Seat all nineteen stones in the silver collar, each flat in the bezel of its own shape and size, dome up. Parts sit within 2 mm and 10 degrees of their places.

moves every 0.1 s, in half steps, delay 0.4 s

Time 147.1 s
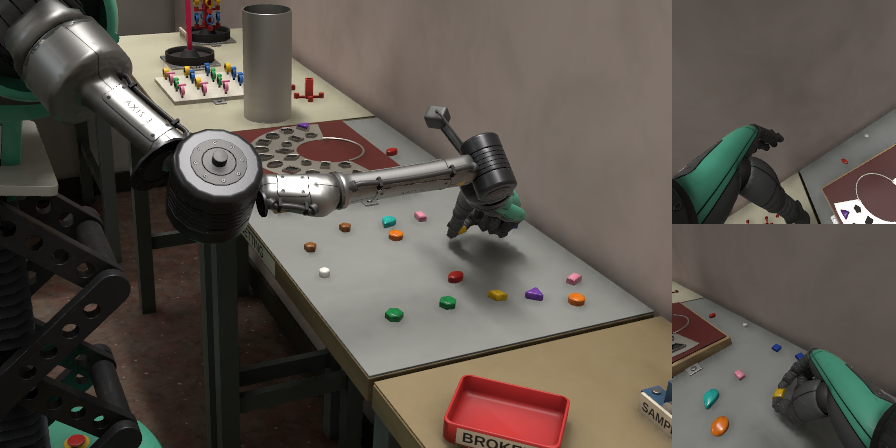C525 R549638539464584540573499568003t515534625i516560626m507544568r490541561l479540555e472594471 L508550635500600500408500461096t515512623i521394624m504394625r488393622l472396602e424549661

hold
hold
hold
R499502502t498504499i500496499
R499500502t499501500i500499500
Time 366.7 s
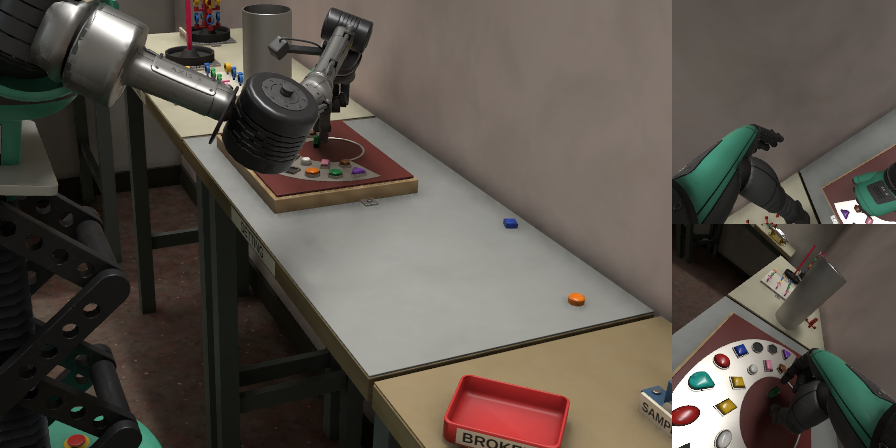C525 R498628613501600502474498597018t515524624i515571625m506543574r490540566l479539559e485588509 L508550635500600500408500461096t515512623i521394624m504394625r487393622l472396602e424549661

hold
hold
R503500499500512511500
R504500500499522523500
R507500498501528530500
R504498500501528530500
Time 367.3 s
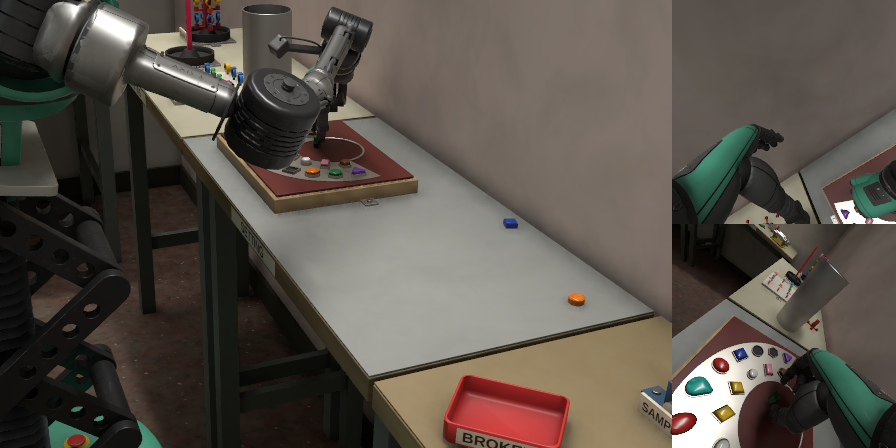C525 R498628614500600501473499596018t515524624i515571625m506543574r490540566l479539559e485588510 L508550635500600500408500461096t515512623i521394624m504394625r488393622l472396602e424549661

R505502498499528530500
R505502498499528530500
R505506498501528530500
R503508497501528530500
R506508496499526530500
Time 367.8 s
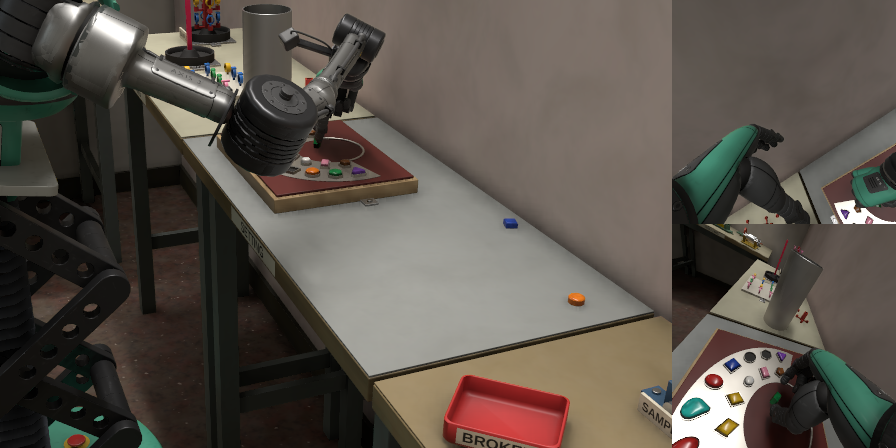C525 R498628613482598503491495599018t515524624i515571625m506543574r490540566l479539559e485590509 L508550635500600500408500461096t515512623i521394624m504394625r487393622l472396602e424549661

R505508498500526528500
R503512499499516519500
R501512498
R500510500
hold
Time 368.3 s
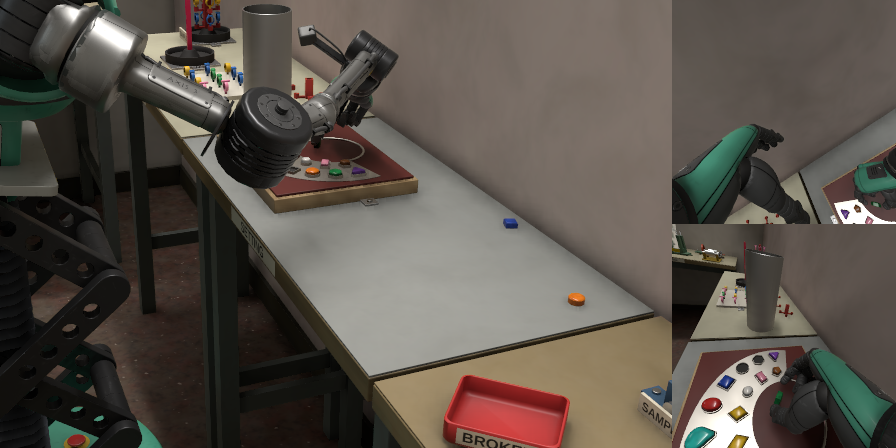C525 R499629613456589511519498598018t515524624i515571625m506543574r490540566l479539559e483593507 L508550635500600500408500461096t515512623i521394624m504394625r487393622l472396602e424549661

R498502499
R498500499
hold
hold
Rt501502500i500497500
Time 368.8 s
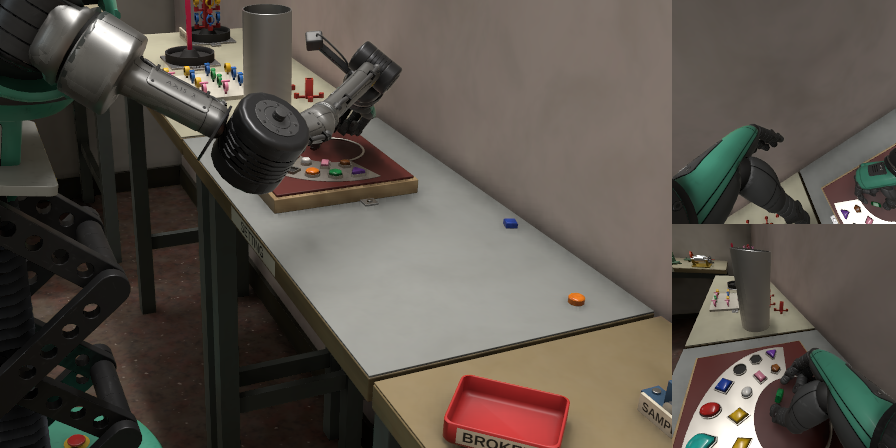C525 R499632613452587513524499597018t515524624i515571625m506543574r490540566l479539559e482595507 L508550635500600500408500461096t515512623i521394624m504394625r487393622l472396602e424549661

Rt501505500i500495500
hold
Rt500504500i500495500
Rt500504500i500495500
Rt500503499i500495499m500500499r500500499
Rt500504499i500495499m500500497r500500497l500500498
Rt500504499
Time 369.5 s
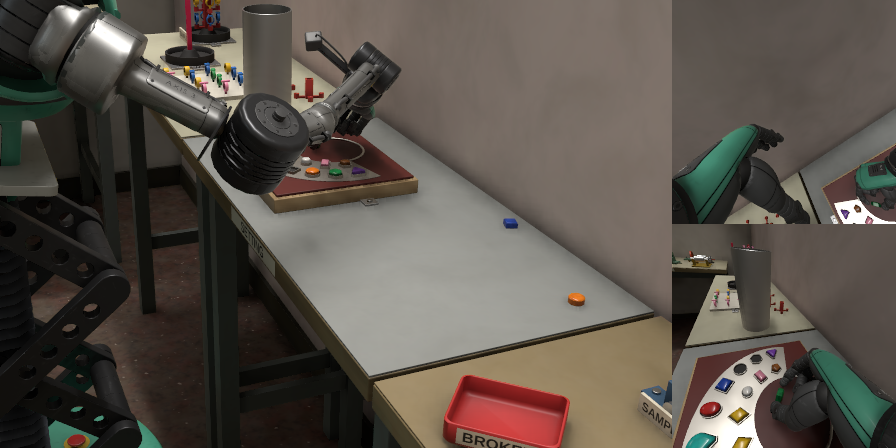C525 R498632613452587513524499597012t516528624i516567626m506543574r490540566l479539559e482595507 L508550635500600500408500461096t515512623i521394624m504394625r488393622l472396602e424549661

Rt500505499m500500497r500500497l500500497
Rm500500497r500501498
Rr500501498l500501498
Rr500501498
hold
R500500500501502498500
R497496501498502484500
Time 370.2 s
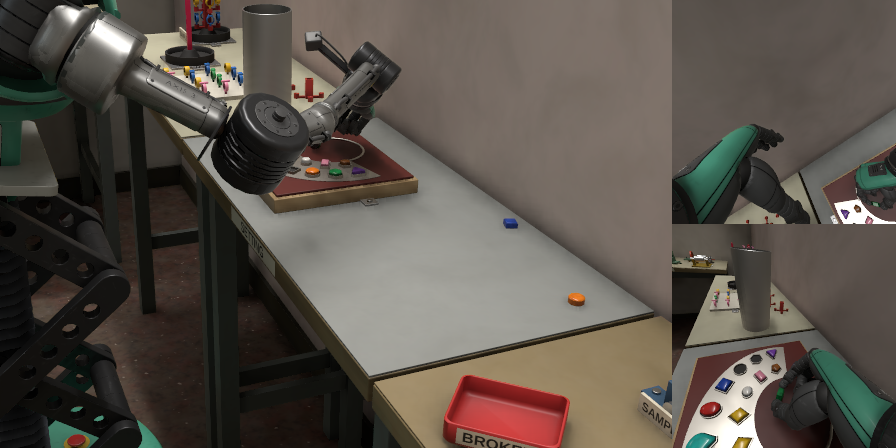C525 R498632613452587513524499597008t515530624i515563625m506543570r490540562l479539556e482595507 L508550635500600500408500461096t515512623i521394624m504394625r488393622l472396602e424549661

R494494500495500470500
R493492502491500462500
R493494502489500461500
R493496502489500461500e511476494
R491500501489500461500
R490498503491500462500
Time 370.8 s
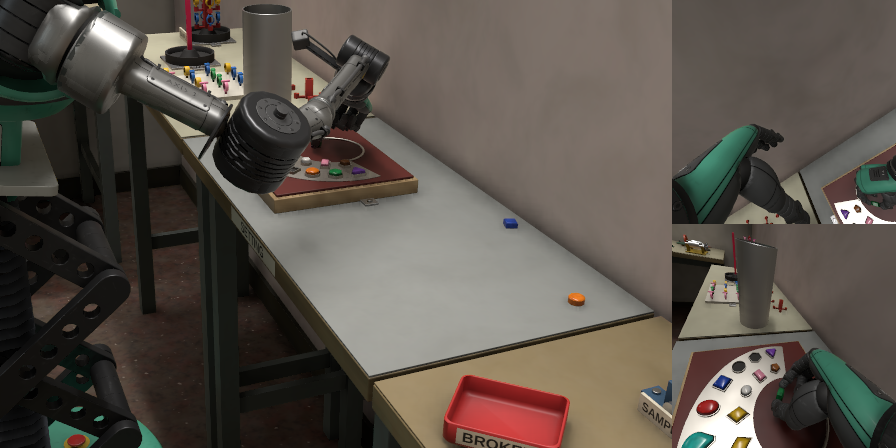C525 R498631613464593511524498597008t515530624i515563626m506543569r490541561l478540555e483594505 L508550635500600500408500461096t515512623i521394624m504394625r488393622l472396602e424549661

R491500501491500462500
R493500502491500462500
R493502502489502461500
R492502503489500461500
R493502502489500461500
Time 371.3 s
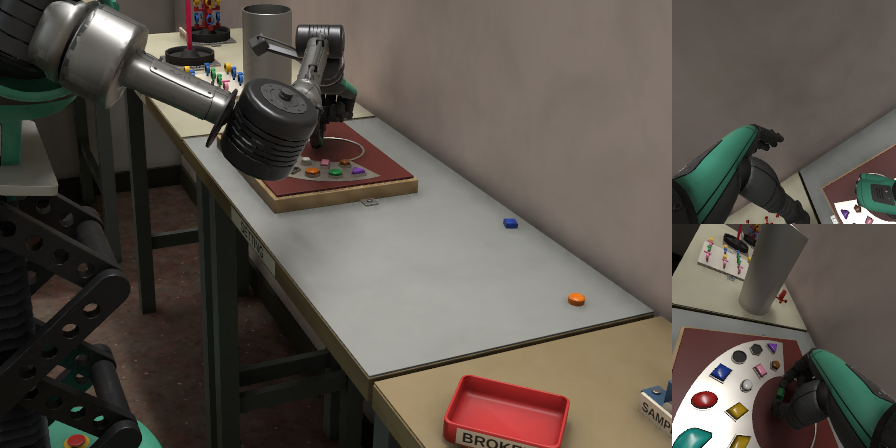C525 R498631613497600503523498597008t515530624i515563626m506543569r490541561l478540555e485589504 L508550635500600500408500461096t515512623i521394624m504394625r487393622l472396602e424549661

R493504502491500462500
R493504502491500462500
R493506502489500461500
R493506502491502464500e499496523
R496504500494500476500
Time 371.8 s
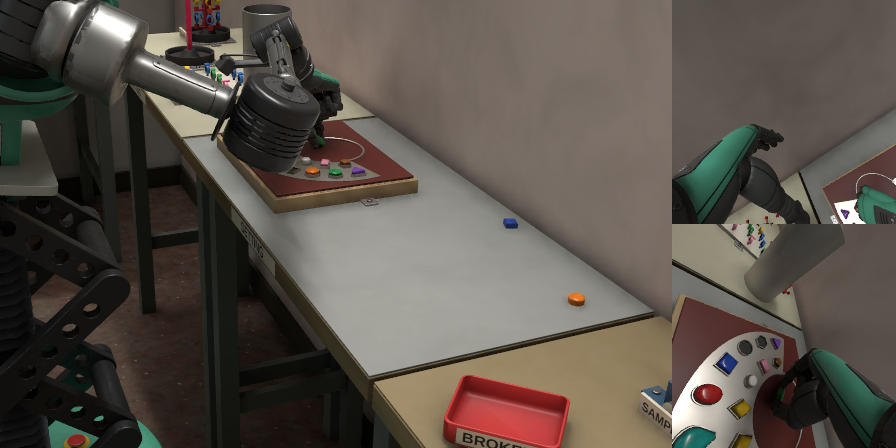C525 R498631613530595494523499597008t515530624i515563626m506543569r490541561l478540555e485588507 L508550635500600500408500461096t515512623i521394624m504394625r487393622l472396602e424549661

hold
hold
hold
Rt500503499
Rt500501500i500499500
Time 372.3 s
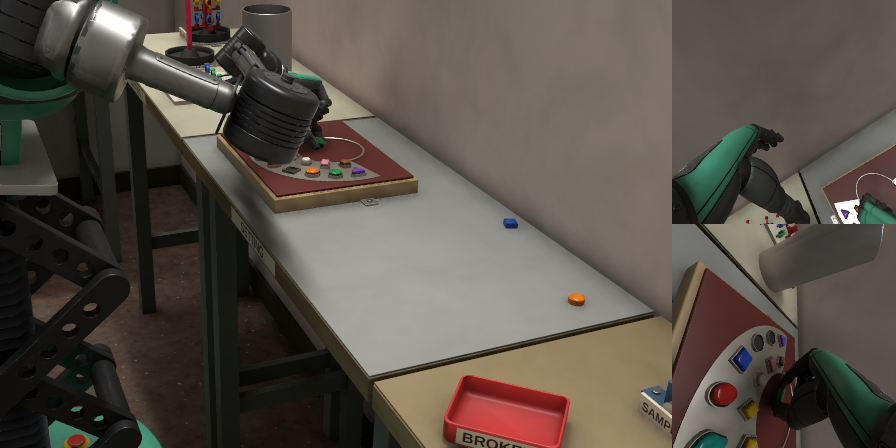C525 R497632613555583489523498597008t515530624i515563626m506543569r490541561l478540555e485588512 L508550635500600500408500461096t515512623i521394624m504394625r487393622l472396602e424549661

Rt500499500i500501500
Rt500499500i500501500
Rt500498500i500502500
Rt500497500i500503500
Rt501494500i500506500m500500501r500500501l500500501
Rt501493500m500500502r500500502l500500502
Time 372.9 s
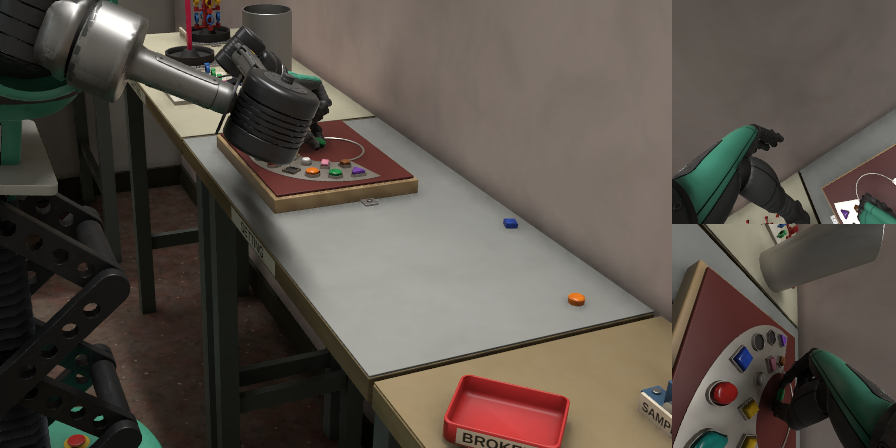C525 R497632613555583489522498597009t515530624i515564626m506543569r490541561l478540555e485588512 L508550635500600500408500461096t515512623i521394624m504394625r487393622l472396602e424549661

R500500500t501494500m500499503r500499503
Rt501495501m500500502r500499503l500500502
Rm500500502r500500502
Ri500499500m500500502r500500502
Rm500500502l501500501
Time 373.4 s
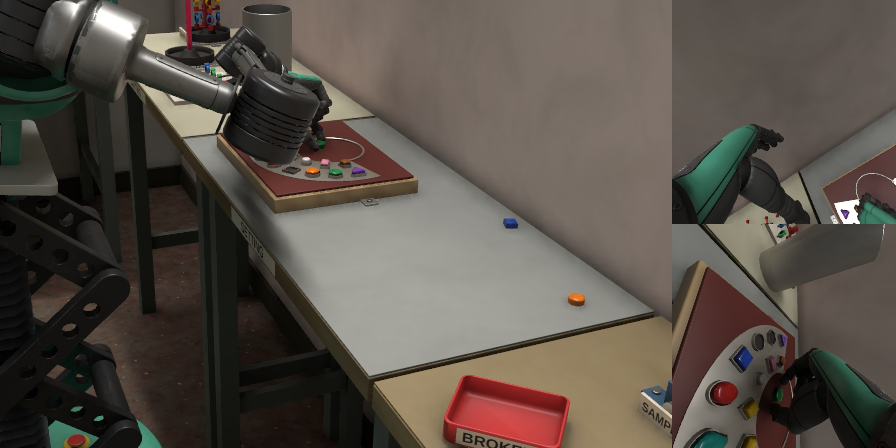C525 R497632613555583489522498597018t515524624i516570626m506543570r490541562l478540556e485588512 L508550635500600500408500461096t515512623i521394624m504394625r487393622l472396602e424549661

Rt501499500m500501502
R500498500
R500494500t502500500l500499501
R500488500
R501482498500492511500t500502500
R501478498500482522500t499503500
R503482497500476528500
R503488497500476528500
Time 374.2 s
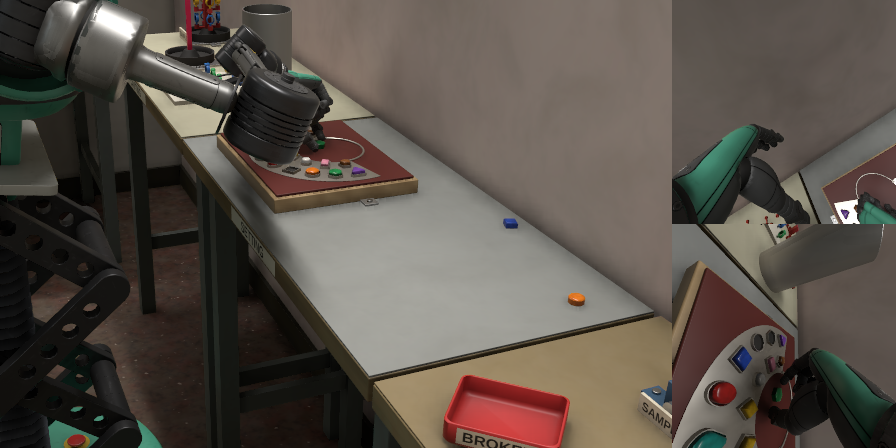C525 R497631613555583489522499597021t516521625i516570626m506543574r490540566l479540559e485588512 L508550635500600500408500461096t515512623i521394624m504394625r487393622l472396602e424549661

R505492498500476528500
R504496500500476528500
R504496500500476528500
R503498499499476530500
R504496500499476530500
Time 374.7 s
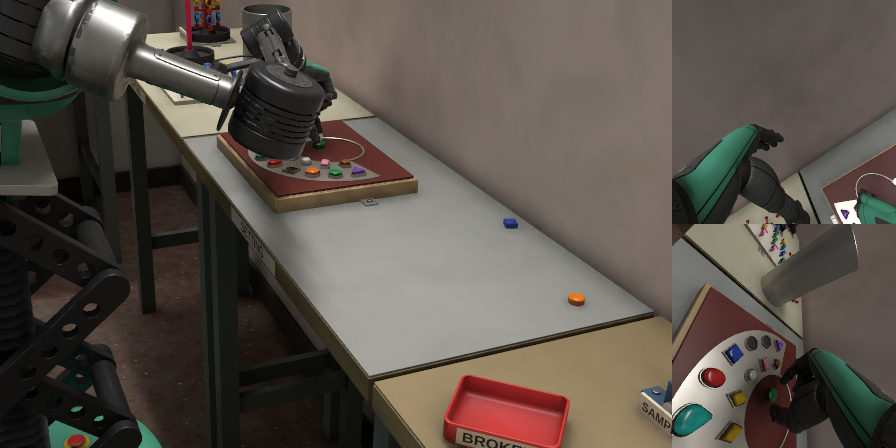C525 R497628613539592496506502600018t515524625i516570626m506544574r490540566l478539559e487584507 L508550635500600500408500461096t515512623i521394624m504394625r487393622l472396602e424549661

R504498500500476528500
R504500500500476528500
R502502501500476528500
R500502500502484518500
R500500500502494507500
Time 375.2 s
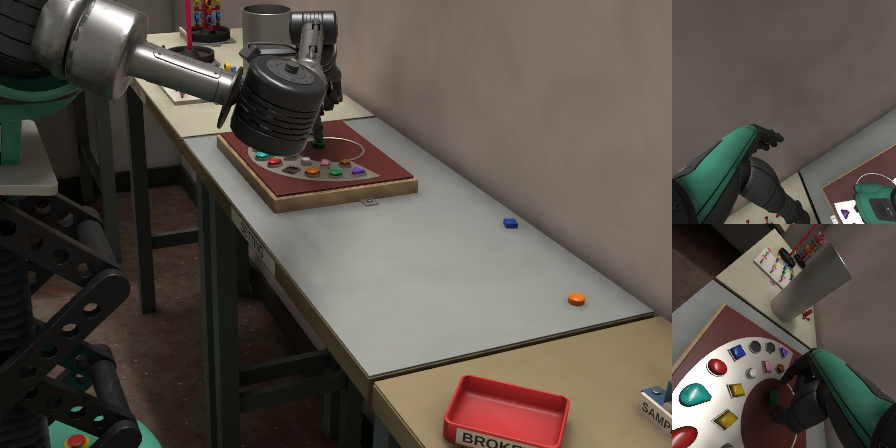C525 R498628613518598500487502599018t515524625i516570626m506544574r490540566l478539559e488582506 L508550635500600500408500461096t515512623i521394624m504394625r488393622l472396602e424549661

hold
hold
hold
hold
hold
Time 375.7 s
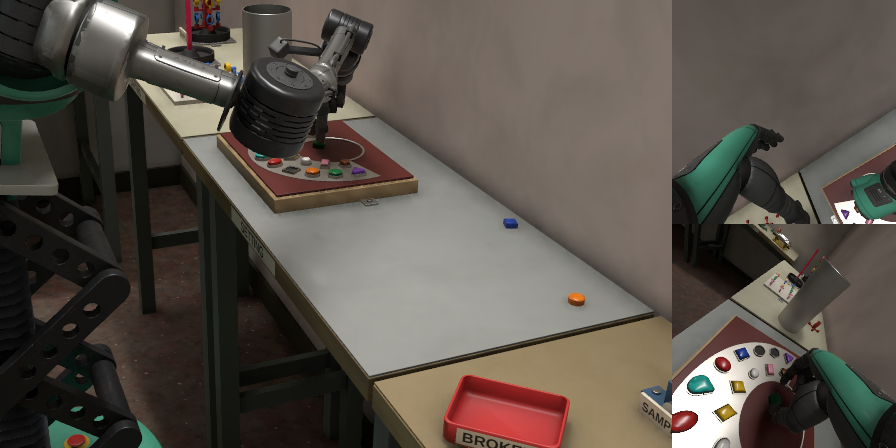C525 R498628613500600502472498596018t515524625i516570626m506544574r490540566l478539559e487584509 L508550635500600500408500461096t515512623i521394624m504394625r487393622l472396602e424549661

R503512499500496500500t500502499i500497499
R506522500502494501500t500505499i500494499m500500498r500501498l501500498
R504524500t500502500i500498500m500500499r500501500l501500500
R504514501500498500500t500503500i500497500m500500498r500500499l500500499
R500506500t500499500i499501500m500500501r500500501l500500501
Rt500499500
Rr500500501
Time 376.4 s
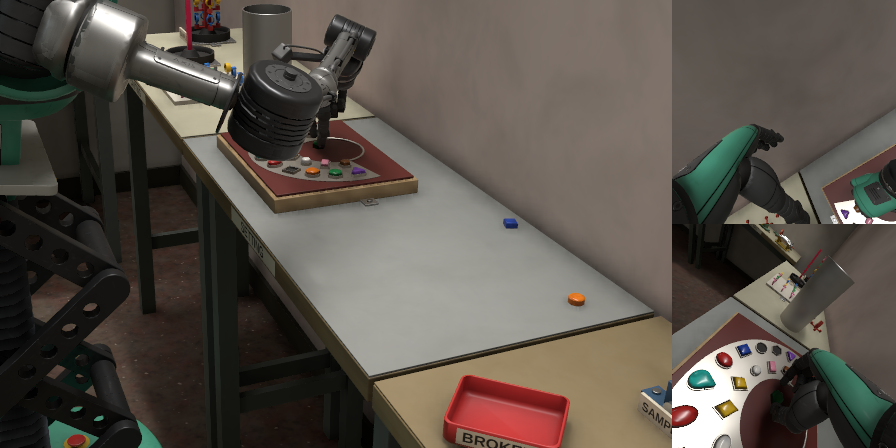C525 R498631613499600502470498595015t515526624i516568625m506544574r490540565l479539559e486585509 L508550635500600500408500461096t515512623i521394624m504394625r487393622l472396602e424549661

hold
Rt500501501i500498500
Rt500503500i500496500
Rt500504500i500496500
Rt500501500i500499500
Rt500505499i500497499m500500499r500500498l500500499
Rm500500497r500500497l500500498
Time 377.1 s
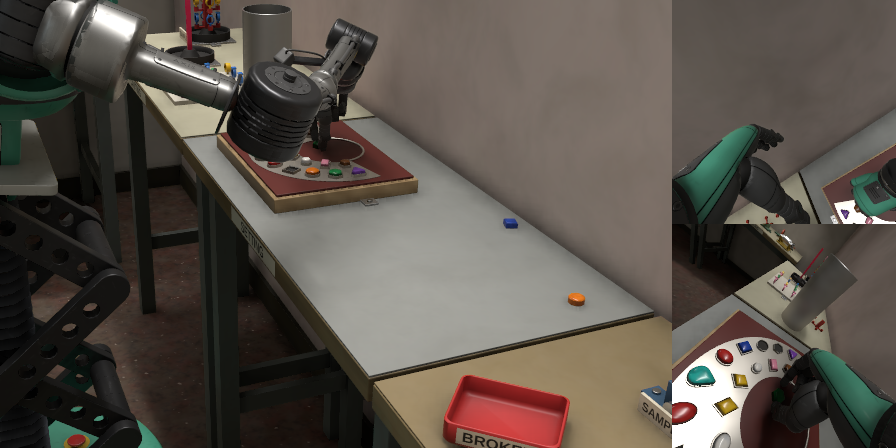C525 R498632613499600502469498595013t515527624i515567625m506543574r490540566l479539559e486586510 L508550635500600500408500461096t515512623i521394624m504394625r487393622l472396602e424549661

Ri500497499l500500497
R500502500m500500497r500500497
Rm500500497r500501498l500501498
Rr500501498
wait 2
R496486505
R488470515500502500500
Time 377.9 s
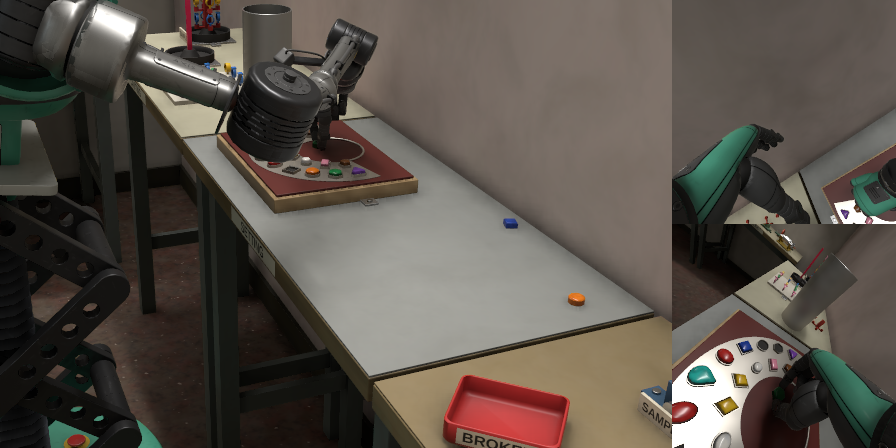C525 R498632613499600502469498595007t515531624i515563625m506544569r490541562l478540556e486586510 L508550635500600500408500461096t515512623i521394624m504394625r488393622l472396602e424549661

R467470541502508501500e506484524
R447482563502514501500
R437496574500516500500
R442500570500516500500
R459506549500512500500
R478510524
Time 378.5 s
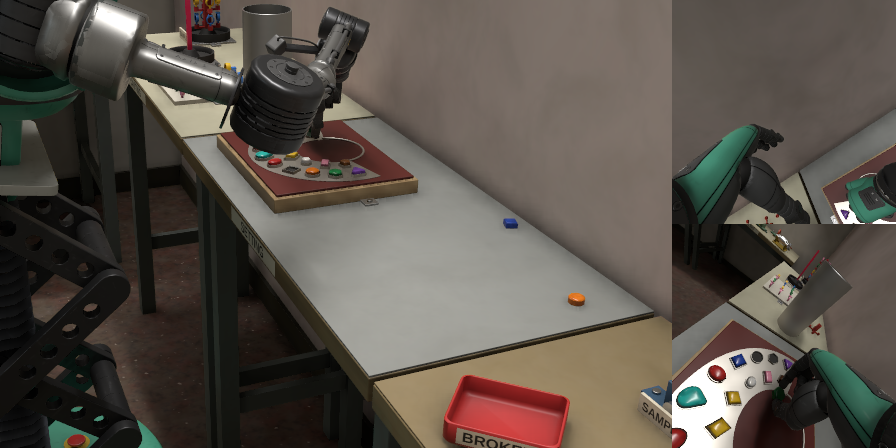C525 R494628619499600502472497596007t515531624i515563625m506544569r490541561l478540555e487584512 L508550635500600500408500461096t515512623i521394624m504394625r488393622l472396602e424549661

R493512506
R497512501
R500510500
R500508500t501502500
hold
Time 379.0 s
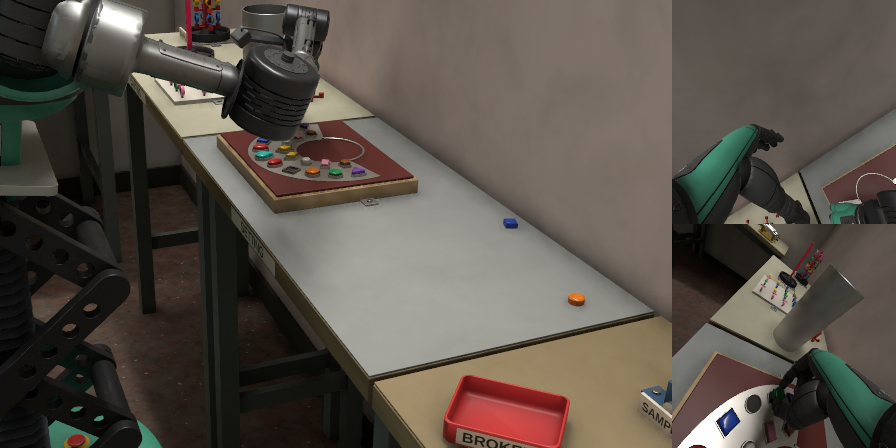C525 R484629631499600502482498598007t515531624i515563625m506544569r490541561l478540555e485584522 L508550635500600500408500461096t515512623i521394624m504394625r487393622l472396602e424549661

hold
Rt500503499
hold
hold
R501500498
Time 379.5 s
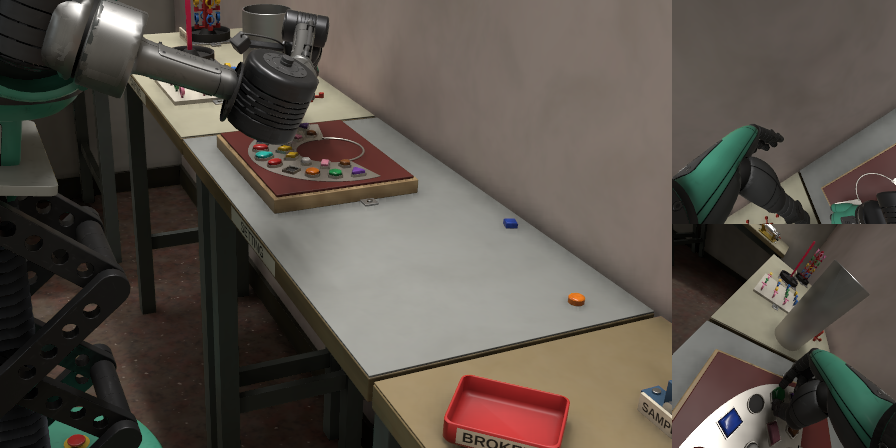C525 R484631631499600503481497598007t515531624i515562624m506544569r490541561l478540555e485585523 L508550635500600500408500461096t515512623i521394624m504394625r488393622l472396602e424549661

R503498497
hold
R501500498
R500502500
R500504500
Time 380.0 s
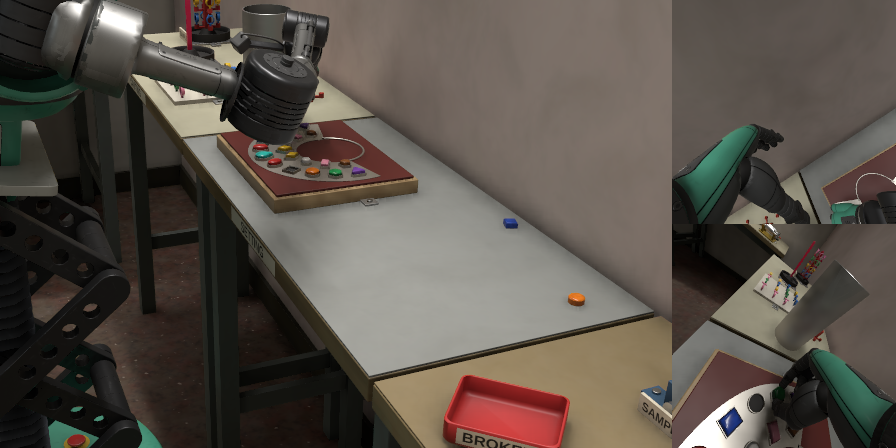C525 R484631631499600502481497598007t515531624i515562624m506544569r490541561l478540555e485585522 L508550635500600500408500461096t515512623i521394624m504394625r487393622l472396602e424549661

R499504502
hold
R498500499
hold
hold
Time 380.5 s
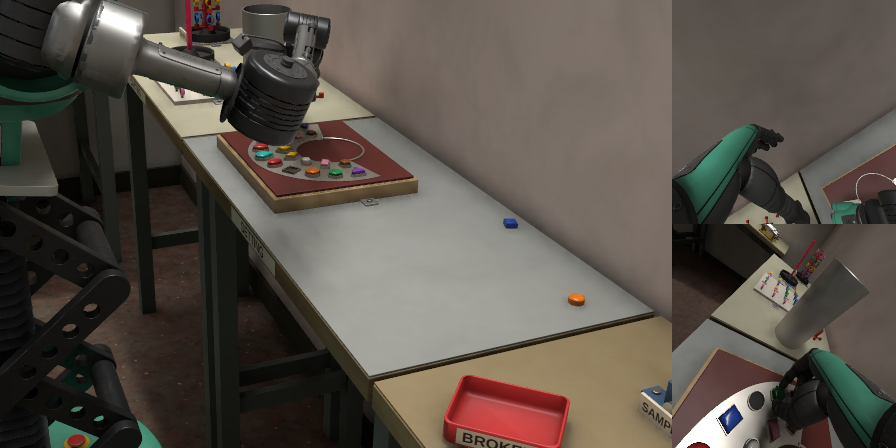C525 R484632630499600502481498598007t515531624i515563625m506544569r490541561l478540555e485585522 L508550635500600500408500461096t515512623i521394624m504394625r487393622l472396602e424549661

Rt500502500
R500502500t500501500i500499500
Rt500499500i500501500
Ri500502500
R500500500t500498500i500502500
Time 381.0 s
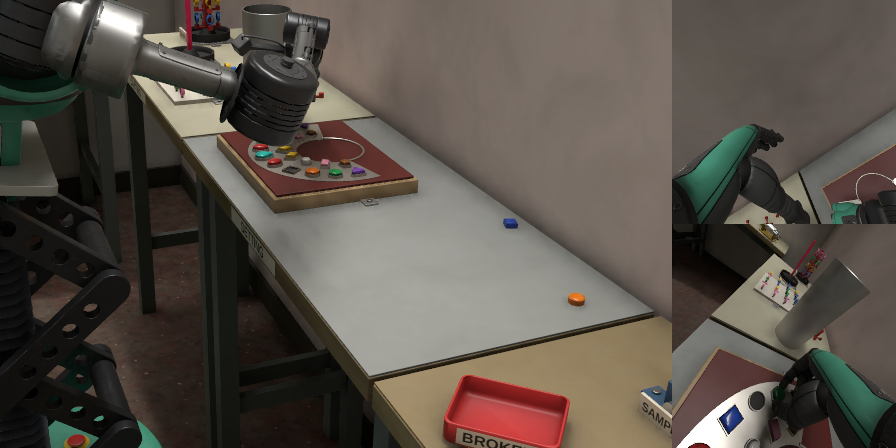C525 R484632630499600502481498598007t515531624i515562625m506544569r490541561l478540555e485585522 L508550635500600500408500461096t515512623i521394624m504394625r488393622l472396602e424549661

R501496498t500497500i500503500
R506480491500504500500t500492500i500506500m500500501r500500501l500500501
R515464478500508500500m500500502r500500502l500500502
R535460449500518500500i499504501e517478446
R554470422500526500500t500498501i499502501m500500502r500500502l500500502e517480419
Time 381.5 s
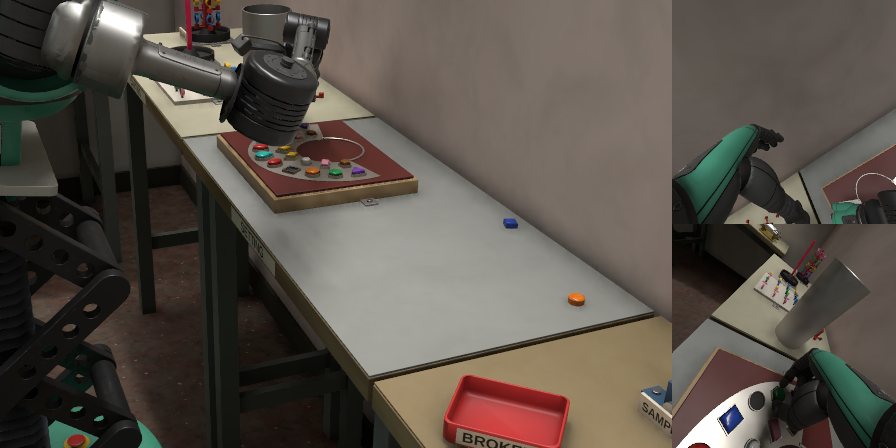C525 R484632630499600502481498598009t515530624i515564625m506544569r490541561l478540555e485585522 L508550635500600500408500461096t515512623i521394624m504394625r487393622l472396602e424549661

R567482406500532500500m500500502r500500502
R570490403500534500500i500501500m500500502
R570496403500534500500m500500502r500500502
R569498402500532500500m500500502r500499501l501499501
R569500402499532502500m500500502r500499501
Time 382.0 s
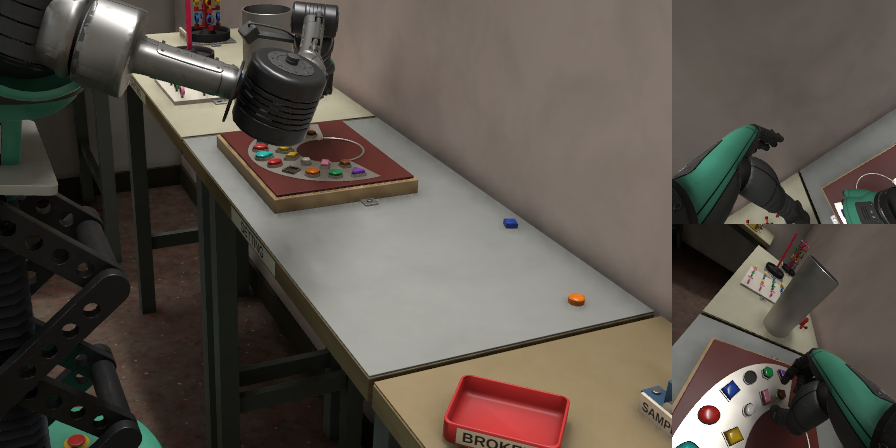C525 R492625619500600503496497600020t515522624i515571626m506543571r490541563l478540558e487582512 L508550635500600500408500461096t515512623i521394624m504394625r487393622l472396602e424549661

R570502403499534502500e485484423
R570504403500534500500
R570504403498534499500
R568506404498534499500
R570506405500534500500
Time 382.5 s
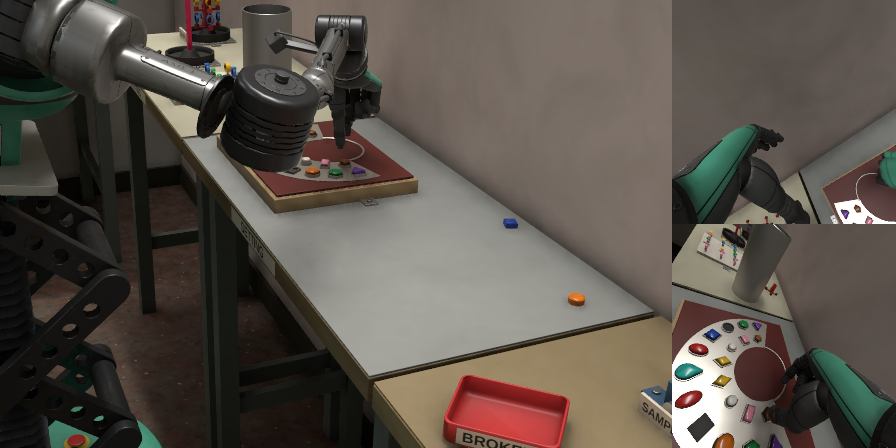C525 R509624597501600503522497597020t515522625i515572626m506543574r490540566l479540559e486581489 L508550635500600500408500461096t515512623i521394624m504394625r487393622l472396602e424549661

R570508403500534500500
R570508403500534500500
R570508403500532500500e479482460
R569508402500532500500
R570508403498534499500
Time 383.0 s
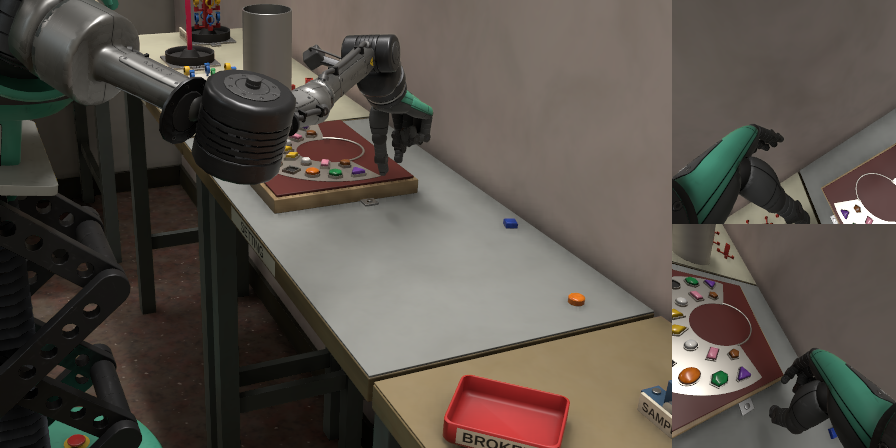C525 R527625572501600503550497586020t515522625i515572626m506543574r490540566l479539559e481577472 L508550635500600500408500461096t515512623i521394624m504394625r487393622l472396602e424549661

R570510405498534499500
R570510405500534500500
R570510403500534500500
R569510402500534500500
R569512402500534500500
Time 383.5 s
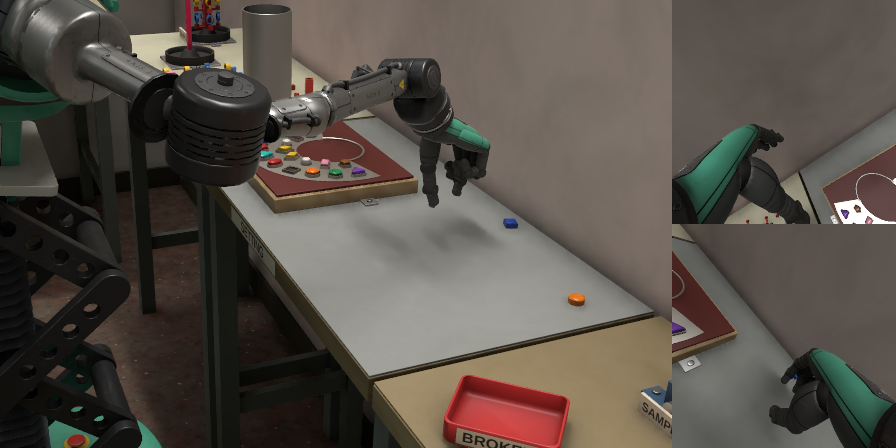C525 R546628545502600502575497566020t515522625i515572626m506543574r490540566l479539559e475574462 L508550635500600500408500461096t515512623i521394624m504394625r487393622l472396602e424549661

R570514405500534500500e503496503
R569514407500532500500
R568514409498532499500
R564516413498530499500
R551516432499524497500
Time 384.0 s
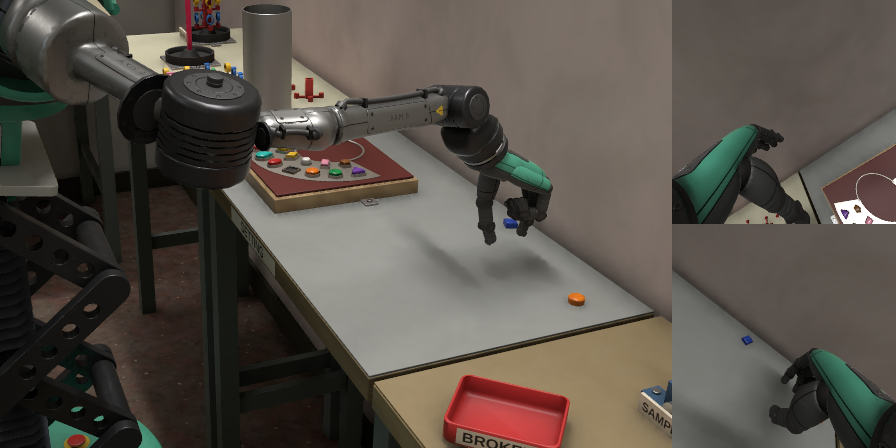C525 R564631520502600502591498541020t515522625i515572626m506543574r490540566l479539559e473574459 L508550635500600500408500461096t515512623i521394624m504394625r487393622l472396602e424549661

R534516451499518497500
R518510475
hold
hold
R499498502500500500500
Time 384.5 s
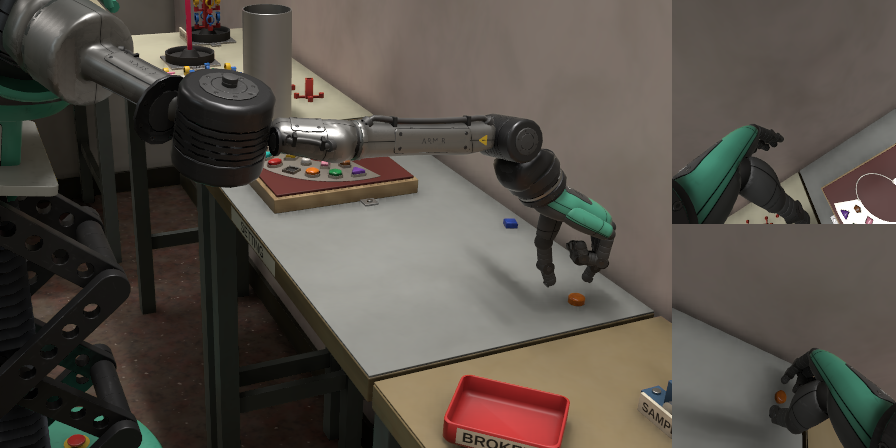C525 R580635499502600501598498517020t515522625i515572626m506543574r490540566l479539559e476575463 L508550635500600500408500461096t515512623i521394624m504394625r488393622l472396602e424549661

hold
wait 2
R500508500t500503500i500498500
R500518500t501506499i501495499m500500498r500500499l500500499
R500520500t500503500i500497500m500501500r499500500l500500501
R500514500t500503499i500497499l500500501
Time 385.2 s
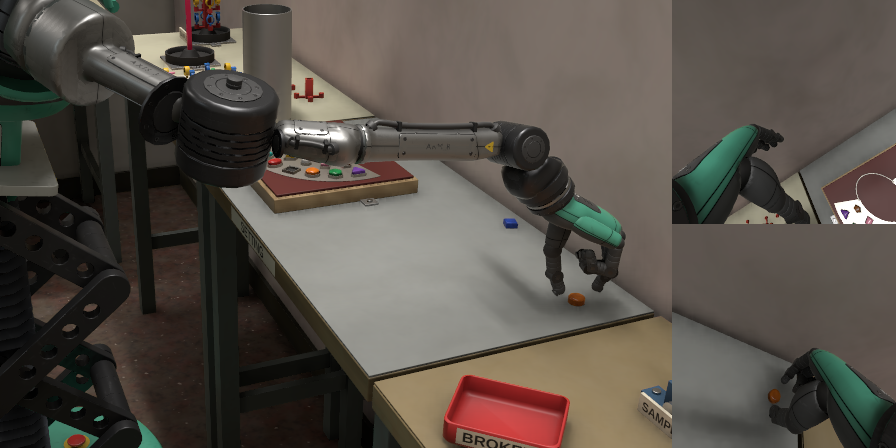C525 R581636497502600500599498515020t515522625i515572626m506543574r490540566l479539559e477575465 L508550635500600500408500461096t515512623i521394624m504394625r487393622l472396602e424549661

Rt500503499i500497499m500500499r500500498l500500499
R498502499t500499500i500499500m500500501r500500501l500499500
Rr500500501
Rt500497501l500500501
Rt500500501i500499501
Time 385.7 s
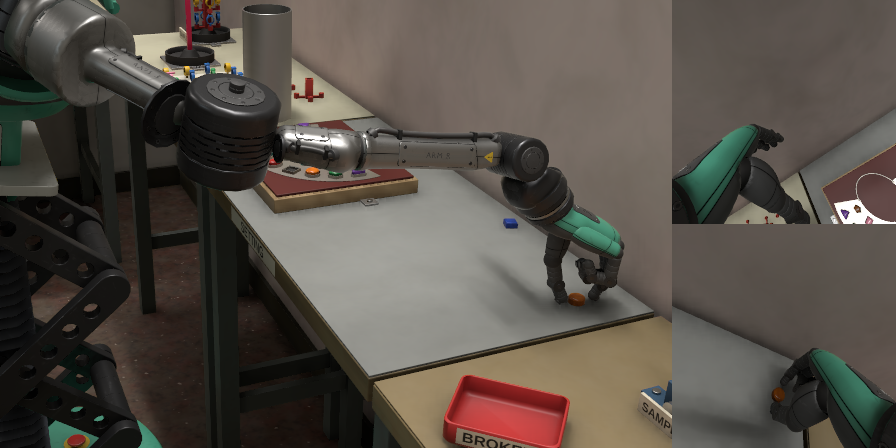C525 R581640497502600500599498515015t515526624i515569625m507544574r490540566l479539559e477577466 L508550635500600500408500461096t515512623i521394624m504394625r488393622l472396602e424549661

Rt500503500i500496500
R500502500t500503500i500495500
R500504500t500503499i500496499m500500499r500500499
Rt500504499i500496499m500500497r500500497l501500498
Rt500505499
Rm500500497r500500497l501500497
Rm500500497r500501497
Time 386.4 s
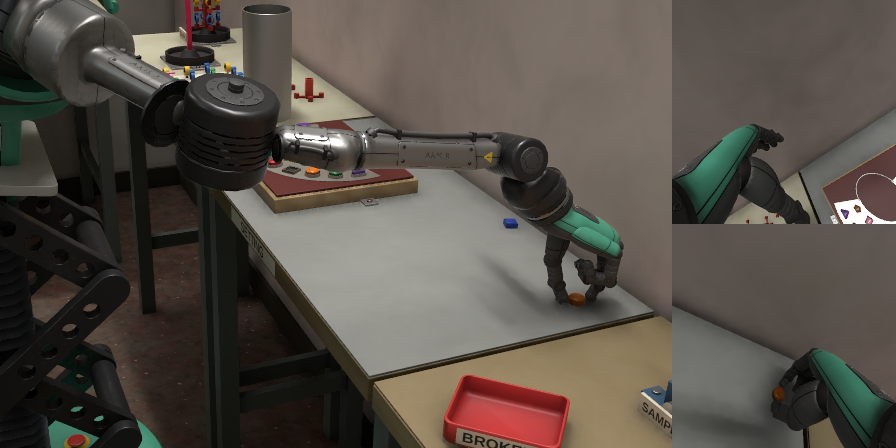C525 R581640497502600500599498515011t515529624i515565625m507544574r490540566l478539560e477577466 L507550635500600500408500461096t515512623i521394624m504394625r487393622l472396602e424549661

Rl500501498
Rm500500498
hold
hold
R493484508500498500500
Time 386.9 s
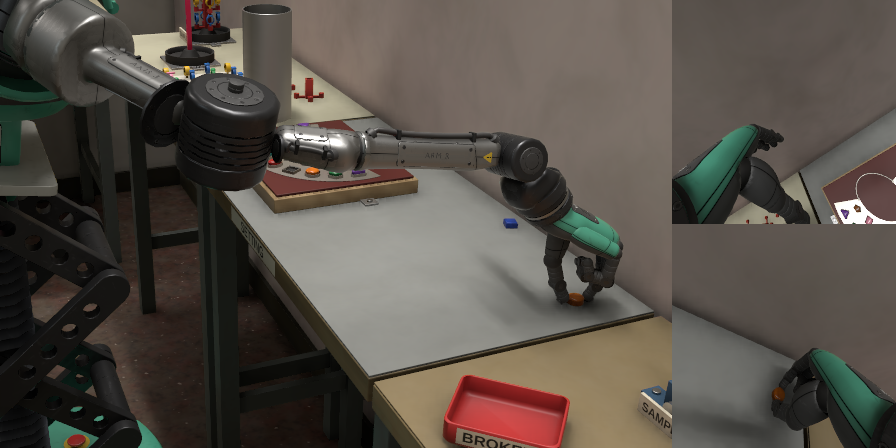C525 R581640497502600500599498515008t515530624i515563625m507544570r490540563l479539557e477577466 L507550635500600500408500461096t515512623i521394624m504394625r487393622l472396602e424549661

R483466521500492500500
R462456547501482498500i500497499
R442462572501474498500
R428470585500468500500e481482471
R425478591500464500500e487484480
R425484593500464500500
R424488595499464502500
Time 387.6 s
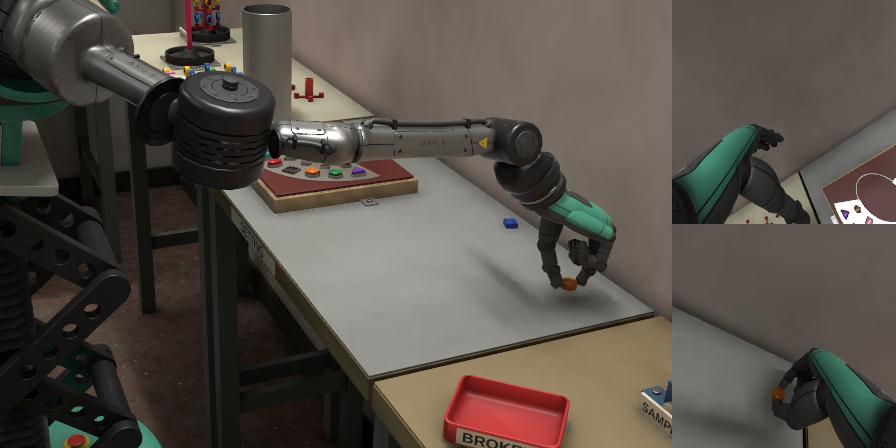C525 R579636500502600500598498518008t515531624i515563625m507544569r490541561l479540555e475575463 L508550635500600500408499461096t515512623i521394624m504394625r487393622l472396602e424549661

R424490595499464502500
R424490595502464501500
R424492595502464501500
R425490593500464500500
R425492593499464502500e516504519
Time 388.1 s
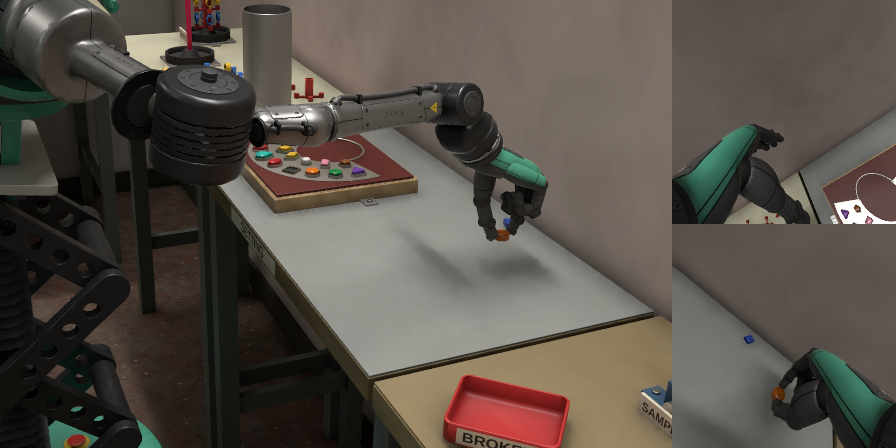C525 R561630522503600501589497545008t515531624i515563625m507544569r490541561l479540555e472572457 L508550635500600500408500461096t515512623i521394624m504394625r487393622l472396602e424549661

R425494593499466502500e520504525
R425494593500466500500
R425494593500464500500
R425494593502464501500
R425494593502464501500
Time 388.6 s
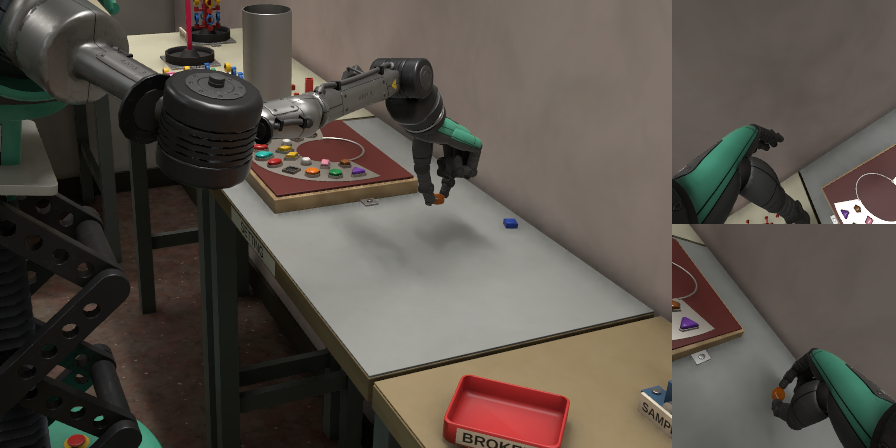C525 R542627546503600502571497571008t515531624i515563625m507544569r490541561l479540555e474574460 L508550635500600500408500461096t515512623i521394624m504394625r487393622l472396602e424549661

R425494593500466500500
R425496593500466500500e527510558
R423496592500464500500
R425496593500464500500
R425498593500466500500
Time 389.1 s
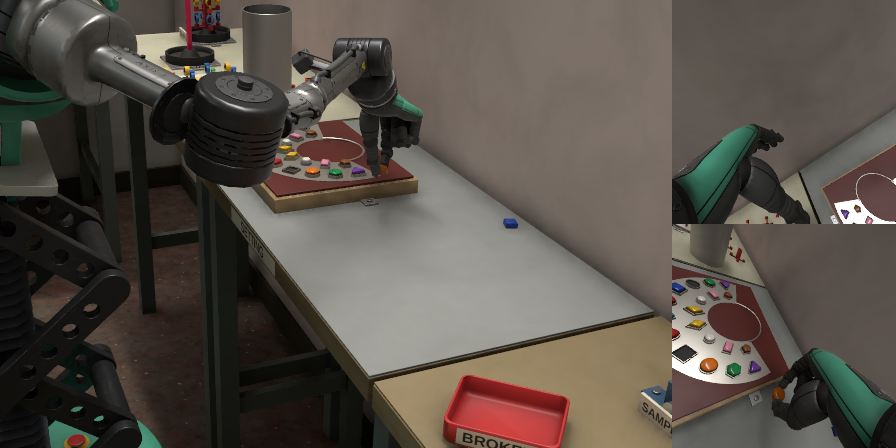C525 R521626572501600502543497590008t515531624i515563625m507544569r490541561l479540555e479577470 L508550635500600500408500461096t515512623i521394624m504394625r487393622l472396602e424549661

R427498592502466501500
R425498593502464501500
R425500591500464500500e510504590
R426502589500466500500e505502592
R432506585500470500500e498504587
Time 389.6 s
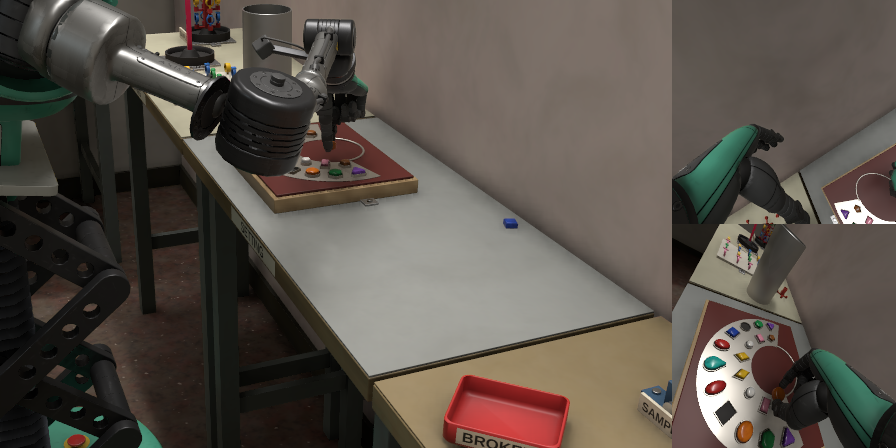C525 R503625593501600502516498599008t515531624i515563625m507544569r490541561l479540555e486581487 L508550635500600500408500461096t515512623i521394624m504394625r487393622l472396602e424549661

R447516565502476501500
R464520542502484501500
R484514519
hold
hold
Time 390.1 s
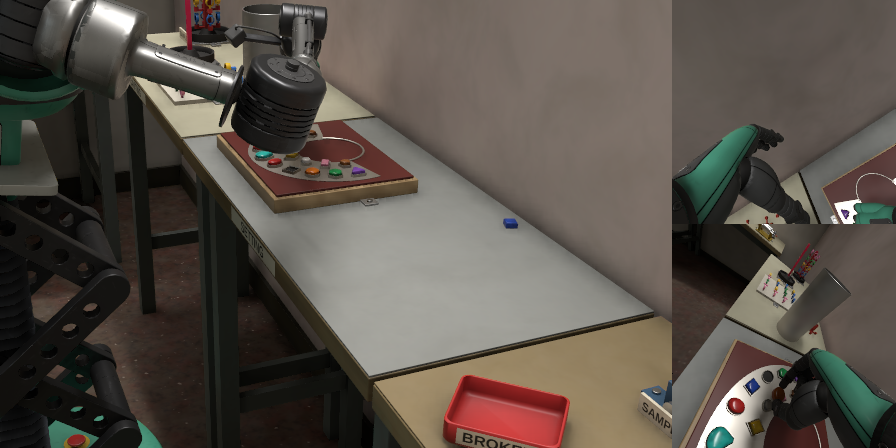C525 R483626618500600502483498599008t515531624i515563625m507544569r490541561l479540555e487582510 L508550635500600500408500461096t515512623i521394624m504394625r487393622l472396602e424549661

hold
hold
hold
hold
R501508498498498499500
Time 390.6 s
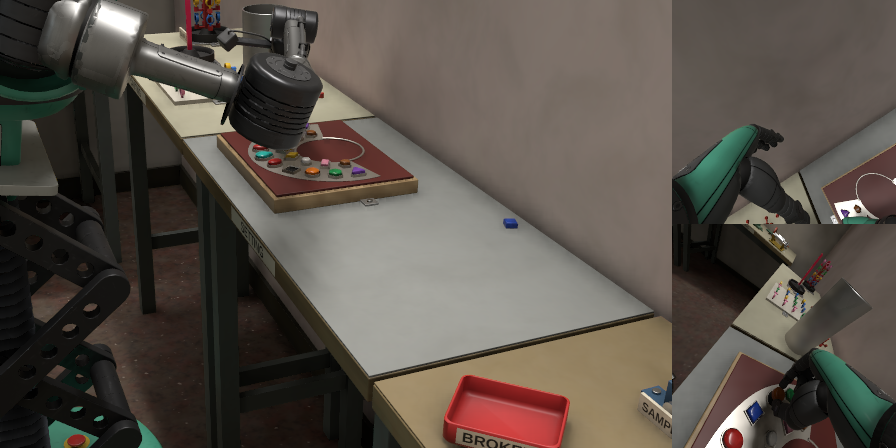C525 R478628624499600503476497597008t515531624i515563625m507544569r490541561l479540555e486584516 L508550635500600500408500461096t515512623i521394624m504394625r488393622l472396602e424549661

R501514498496498499500
R501518498
R501516498498500499500
hold
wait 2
R499502502t500502500i500499500
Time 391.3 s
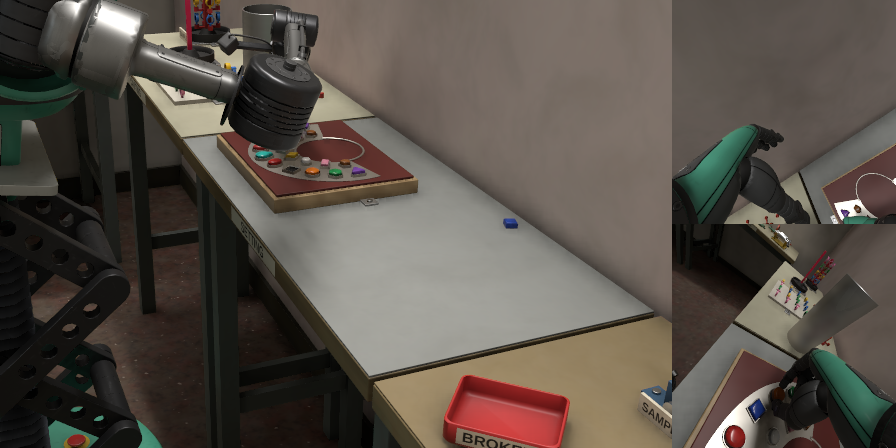C525 R478630624500600501475499597008t515531624i515563625m507544569r490541561l479540555e486585516 L508550635500600500408500461096t515512623i521394624m504394625r487393622l472396602e424549661

Rt500501500i500499500
R500502500t500499500i500501500
Rt500498500i500502500
Rt500498500i500503500
R501496498t500497500i500504500
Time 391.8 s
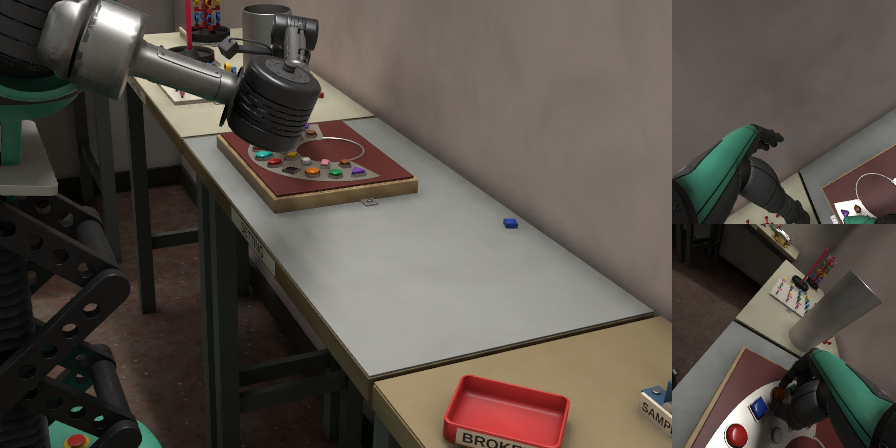C525 R478632624500600501475499597008t515530624i515562625m507544569r490541561l479540555e486585516 L508550635500600500408500461096t515512623i521394624m504394625r487393622l472396602e424549661

R507478494t501495500i500504500
R519462484501500498500
R547458463502500494500t500497500i499502500m500500502r500500502l500500502
R572468442502500490500i500502500r500499503l500499503
R588480429503500488500e509482433
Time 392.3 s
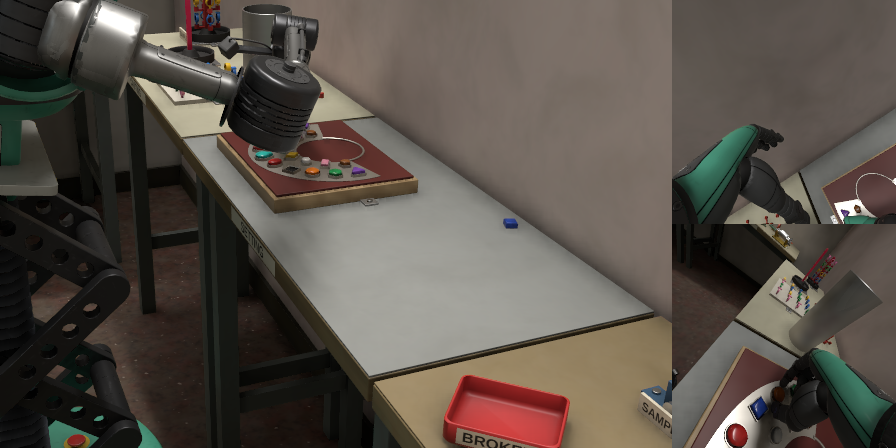C525 R478632624500600500475500597011t515528624i515565625m507544569r490541561l479540555e486585516 L508550635500600500408500461096t515512623i521394624m504394625r487393622l472396602e424549661

R591492426504498489500m499500502r500500502e506486431
R594498425505498487500m499500504r500500502l501500501
R594502425503500486500m500500502
R594504425503500488500m500500502
R594506425503500488500l500500501
